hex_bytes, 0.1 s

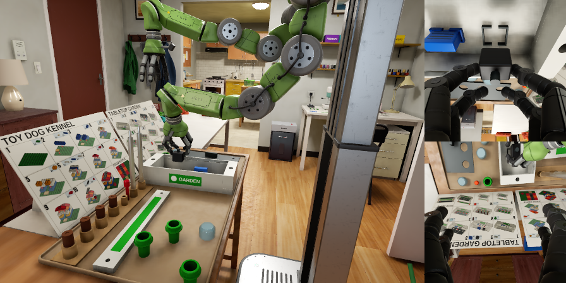R -237 51 1061, 0 100 0, -25 0 -97, 126, tips 18 -74 147, 18 74 147, -18 74 147, -18 -74 147. L -125 331 963, 7 91 40, -98 -2 21, 38, tips 18 27 147, 18 -27 147, -18 -18 145, -18 17 145. Base. Camera 453, 1 29 96, 100 -3 0

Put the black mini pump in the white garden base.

8008008008008008000008008008008008008008008008008008008008507F38967C079982DD268007F37FF8008157F980080D7FA8007F17F6800800800
